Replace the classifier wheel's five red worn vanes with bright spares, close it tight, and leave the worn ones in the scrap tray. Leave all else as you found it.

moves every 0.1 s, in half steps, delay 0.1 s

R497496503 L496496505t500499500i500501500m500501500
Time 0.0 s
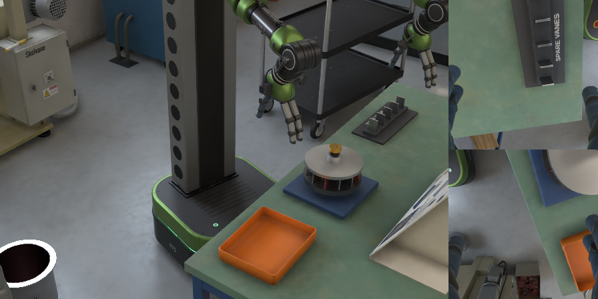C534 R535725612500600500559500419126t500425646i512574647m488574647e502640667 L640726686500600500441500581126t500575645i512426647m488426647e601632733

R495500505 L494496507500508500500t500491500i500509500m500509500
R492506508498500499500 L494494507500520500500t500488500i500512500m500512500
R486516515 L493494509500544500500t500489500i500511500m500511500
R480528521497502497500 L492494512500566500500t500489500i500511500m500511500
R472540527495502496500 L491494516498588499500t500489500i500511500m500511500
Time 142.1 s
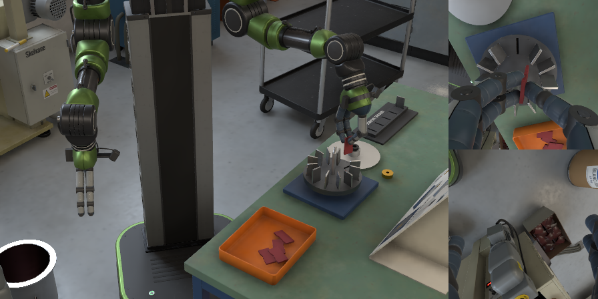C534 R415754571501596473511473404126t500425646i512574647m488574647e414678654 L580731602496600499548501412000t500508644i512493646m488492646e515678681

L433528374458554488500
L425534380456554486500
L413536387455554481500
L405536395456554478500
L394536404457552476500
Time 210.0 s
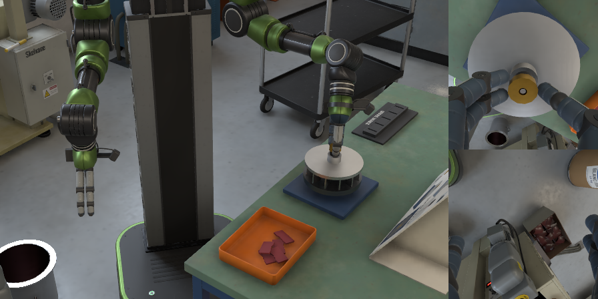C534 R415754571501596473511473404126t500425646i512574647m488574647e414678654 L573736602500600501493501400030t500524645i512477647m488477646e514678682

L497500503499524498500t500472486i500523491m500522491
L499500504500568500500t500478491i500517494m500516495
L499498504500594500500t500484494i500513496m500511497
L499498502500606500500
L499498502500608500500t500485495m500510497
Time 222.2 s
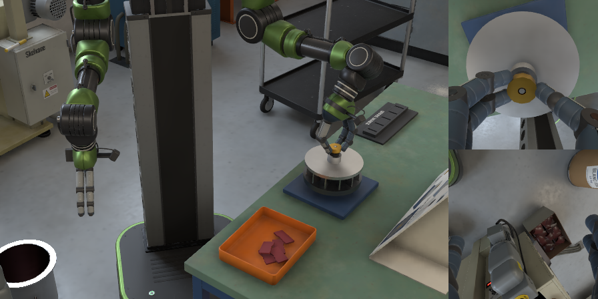C534 R415754571501596473511473404126t500425646i512574647m488574647e414678654 L572736602501600499411501454022t500520645i512480646m488482646e525678672

Lt500492498i500507498m500505499
L499498502500502500500t500493498i500506498
Lm500504499
Lt500494498
Lt500495499i500504499m500503499
Lt500498500i500501500m500501500
L499498502500494500500t500501500i500499500m500499500
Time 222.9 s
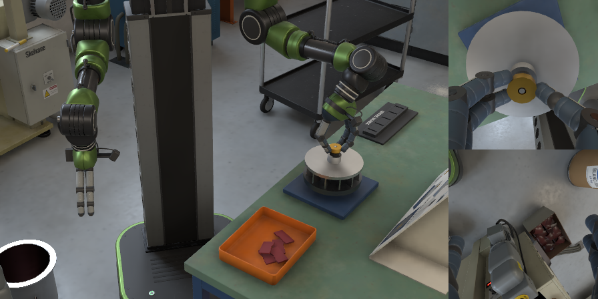C534 R415754571501596473511473404126t500425646i512574647m488574647e414678654 L572736603500600500407500463023t500521645i512480646m488481646e527678670

L499500502500464500500t500502500i500498500m500498500
L499500502500430500500t500503500i500497500m500496500
L499500502500406500500t500503500i500497500
L500498500498398499500
L500498500498396499500
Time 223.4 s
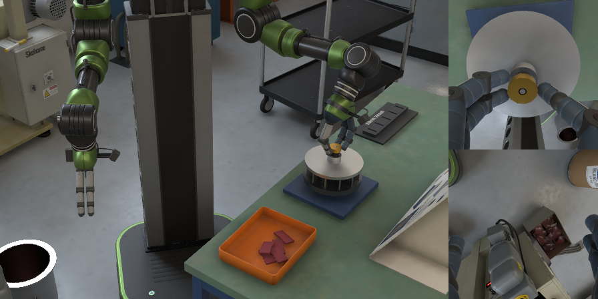C534 R415754571501596473511473404126t500425646i512574647m488574647e414678654 L572736602500600501430501429030t500524645i512477647m488478646e523678673

L499498502498394499500i500499500m500498500
L499498502499394498500t500501500
L499498502499400498500t500496500i500504500m500504500
L498498499499430498500i500505500
Li500505500
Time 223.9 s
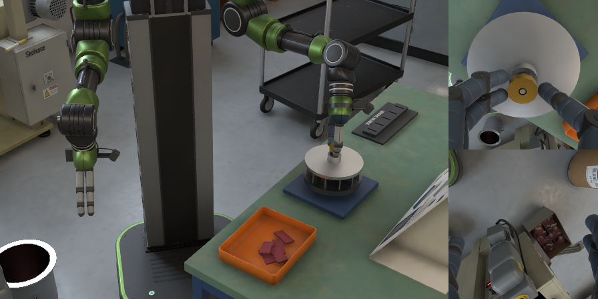C534 R415754571501596473511473404126t500425646i512574647m488574647e414678654 L573736602500600501499501400029t500524645i512477647m488477646e514678682

L499500502t500498499i500502499m500501499
L499500502498504499500t500488496i500509497m500510497
L499500502500536500500t500478490i500516493m500517493
L499498504500570500500t500475488i500519492m500520492
L499498504500594500500t500475489i500519493m500520493
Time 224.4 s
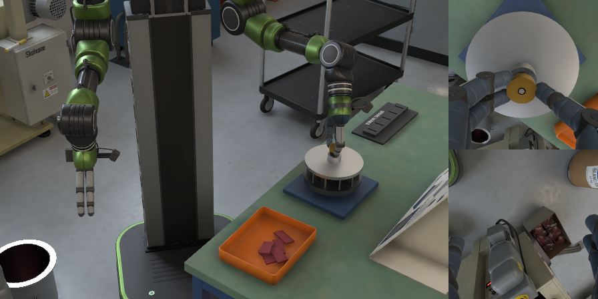C534 R415754571501596473511473404126t500425646i512574647m488574647e414678654 L572736602501600501491501400021t500520644i512482645m488481646e514678682

L499498504500604500500t500476489m500520492
L499498504500606500500m500521492
L499498504499608502500
L499498504499608502500
L499498504501602502500t500477490m500519493
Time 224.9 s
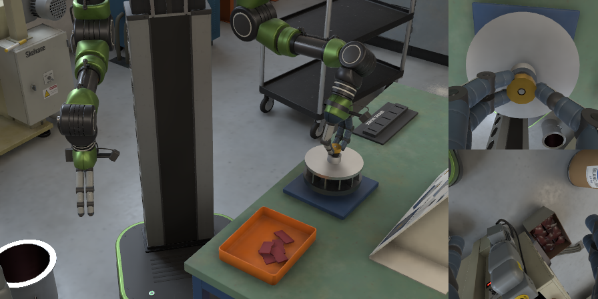C534 R415754571501596473511473404126t500425646i512574647m488574647e414678654 L572736602501600500429501430021t500520644i512482646m488481646e521678675

L499498502501572502500
Li500517494
L499496502500514500500
hold
Lt500478491
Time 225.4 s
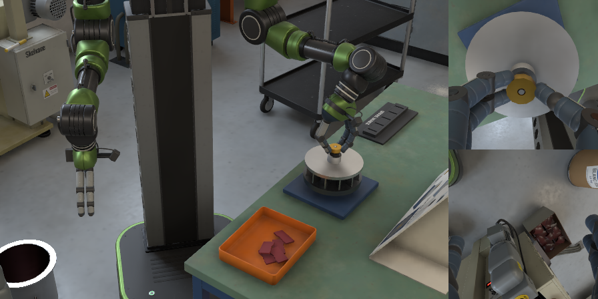C534 R415754571501596473511473404126t500425646i512574647m488574647e414678654 L572736602501600500408501462021t500519644i512482646m488481646e527678670

Lt500483493i500513495m500514495
Lt500494498i500504499m500505499
Lt500501500i500499500m500499500
Lt500502500i500498500m500498500
L499498504500496500500t500502500i500497500m500497500
L499500504500470500500
L499500502500440500500
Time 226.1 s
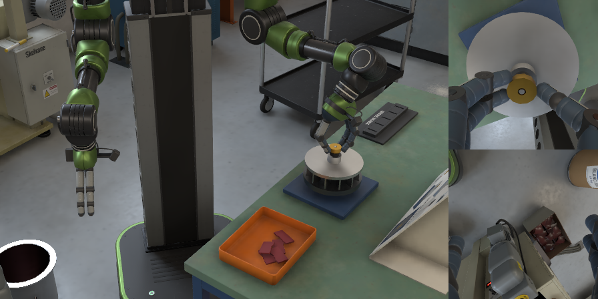C534 R415754571501596473511473404126t500425646i512574647m488574647e414678654 L572736602501600500408501462027t500523644i512479646m488478646e527678670

L499500502500418500500
L499498502500414500500t500498501i500503500m500503500
L499498502498438499500t500497501i500504500m500504500
hold
L500498500498492499500t500502500i500499500m500504500
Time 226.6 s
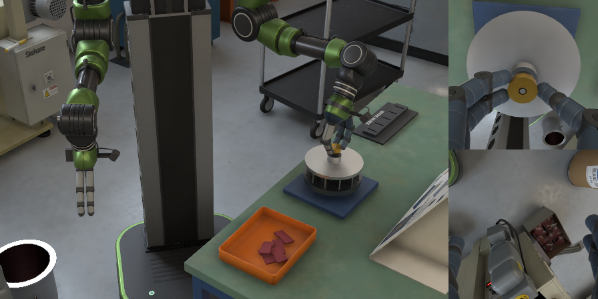C534 R415754571501596473511473404126t500425646i512574647m488574647e414678654 L572736603500600501438501422026t500522645i512479646m488479646e521678675

L499500502500504500500m500504500
L499500502500522500500t500487495i500509497m500508497
L498500501500540500500t500474489i500519493m500517493
L498498501500554500500t500477491i500518494
L499498502500560500500
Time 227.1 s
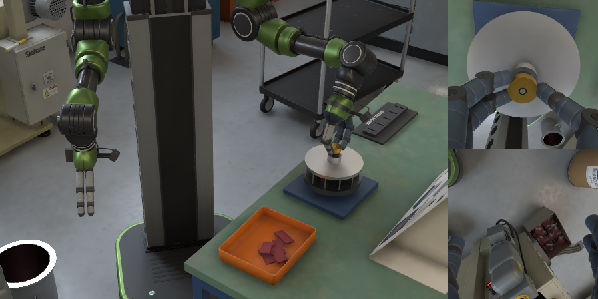C534 R415754571501596473511473404126t500425646i512574647m488574647e414678654 L572736602501600500433501426022t500520644i512481646m488482646e521678675

L499498502500562500500t500477490i500519493m500518493
L502498501500560500500t500474487i500522491m500520491
L502498501499544502500t500471485i500525489m500522490
Lt500470484i500526489m500523490
hold
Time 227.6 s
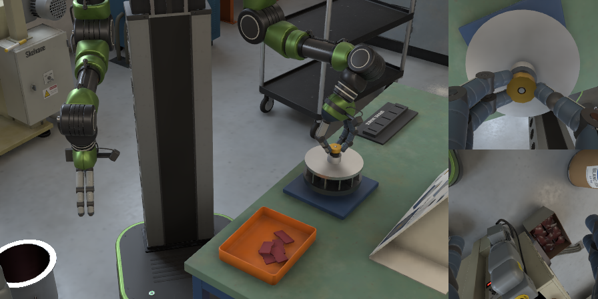C534 R415754571501596473511473404126t500425646i512574647m488574647e414678654 L572736603501600500409501459020t500519644i512481646m488483645e526678670

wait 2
L500498500t500484494i500514496m500512496
L499498502500500500500t500499500i500501500m500501500
Lt500502500i500499500m500499500
L499500502t500503500i500498500m500497500
Lt500503500i500497500m500496500
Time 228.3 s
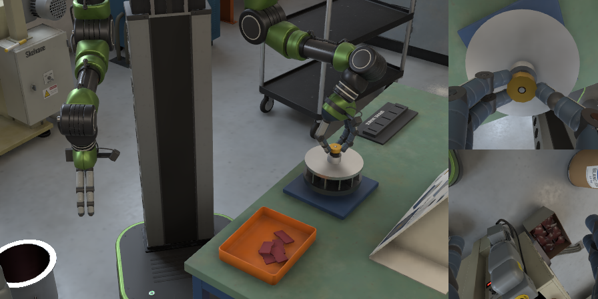C534 R415754571501596473511473404126t500425646i512574647m488574647e414678654 L572736603500600500408500462023t500521645i512479646m488482646e527678670

L499498502500500500500t500508500i500492500m500490500
L498482501500494500500t500510501i500490500m500487500
L497460503500484500500t500507501i500492500
L492430508500470500500i500496500m500495500
L483406516500460500500t500501500
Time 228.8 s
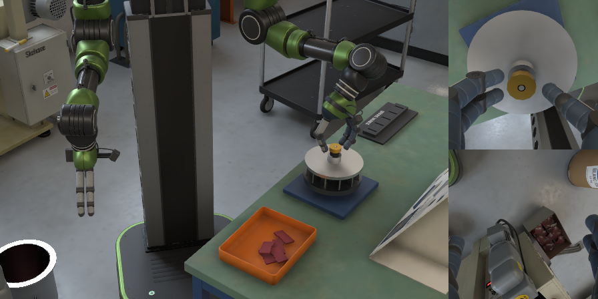C534 R415754571501596473511473404126t500425646i512574647m488574647e414678654 L572733603500600500410500457045t500531645i512470646m488469646e525678671

L463398529498456499500t500501500
L442402544500454500500
L426416556500458500500
L423428560500462500500
L434446552500472500500
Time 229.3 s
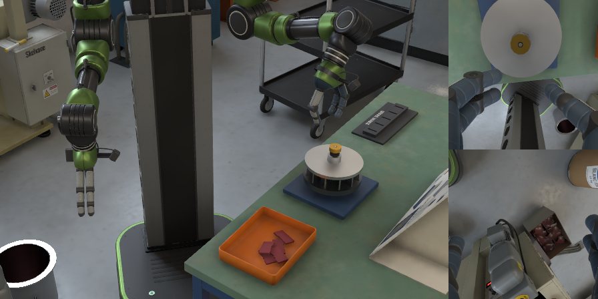C534 R415754571501596473511473404126t500425646i512574647m488574647e414678654 L564714609500600500426500433046t500532645i512469646m488469646e516678680

L452464539500480500500
L473480522500488500500
hold
hold
hold
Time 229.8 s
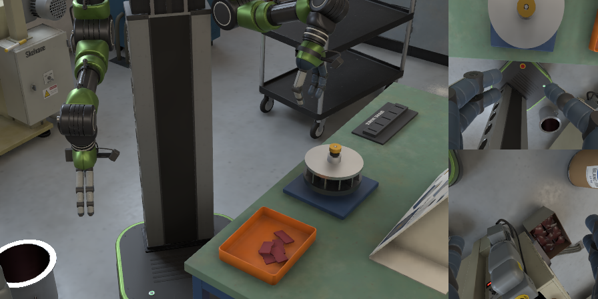C534 R415754571501596473511473404126t500425646i512574647m488574647e414678654 L554706616501600500437501422046t500532645i512469646m488469646e507676689

hold
L499500504
hold
hold
hold
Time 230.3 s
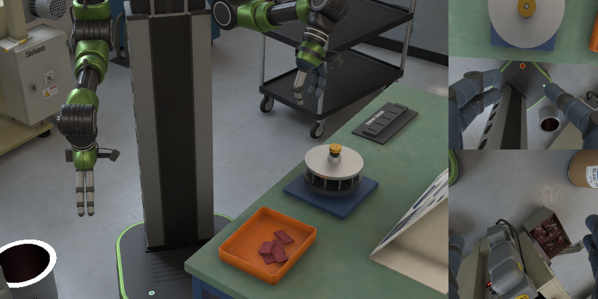C534 R415754571501596473511473404126t500425646i512574647m488574647e414678654 L554707617501600500437501422046t500532645i512469646m488469646e507676689

hold
hold
hold
hold
hold
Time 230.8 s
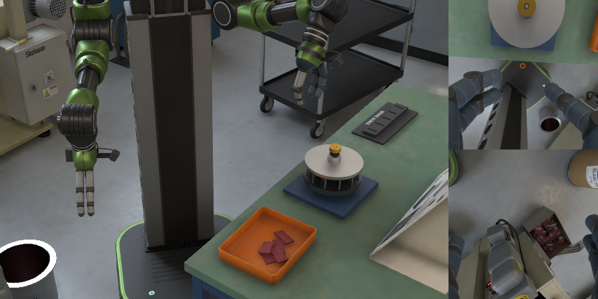C534 R415754571501596473511473404126t500425646i512574647m488574647e414678654 L554707617501600500437501422046t500532645i512469646m488469646e507676689

hold
hold
hold
hold
hold
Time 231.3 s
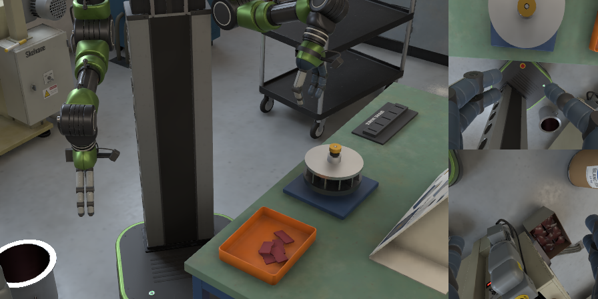C534 R415754571501596473511473404126t500425646i512574647m488574647e414678654 L554707617501600500437501422046t500532645i512469646m488469646e507676689

done
